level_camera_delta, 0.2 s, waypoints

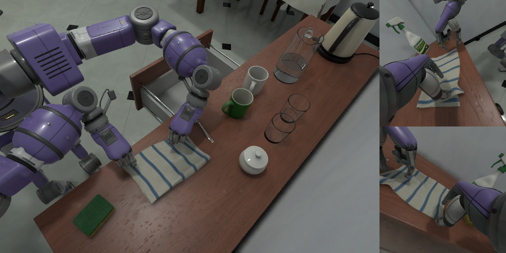R -137 661 276, 15 99 -8, 66 -16 -73, 25, tips 15 19 124, 15 74 126, 7 43 74, -10 40 66. L 14 660 360, -5 100 -7, 52 9 85, 25, tips 15 -19 124, 15 -75 125, 7 -44 74, -10 -40 66. Camera 1545, 7 85 52, 100 -8 0

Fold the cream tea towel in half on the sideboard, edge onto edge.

R499473497504498503501t501500500i501500499m500501500r500500499 L503473498500479502501t501501500i500500500m500500499r500500501
